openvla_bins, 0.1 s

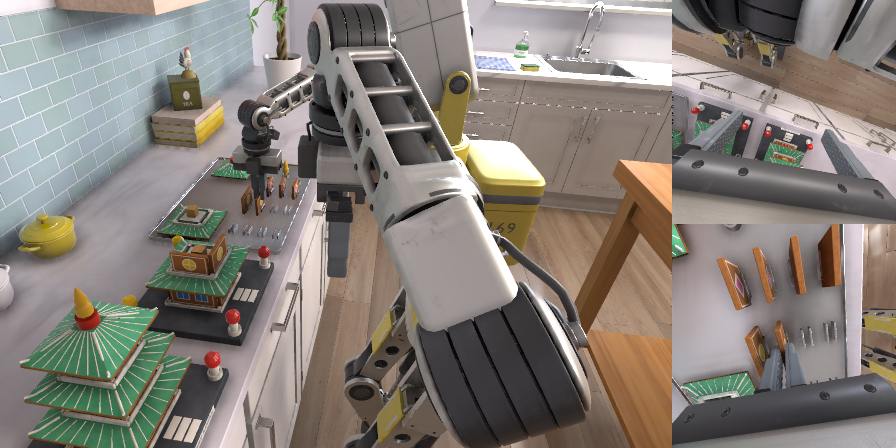R -196 -77 1105, -4 83 55, 99 11 -10, 6. L 2 11 498, -4 83 55, -2 55 -83, 110. Base. Camera 1516, 4 -83 -55

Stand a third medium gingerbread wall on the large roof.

128 127 127 128 128 128 16 128 128 128 128 128 128 255 128 128 128
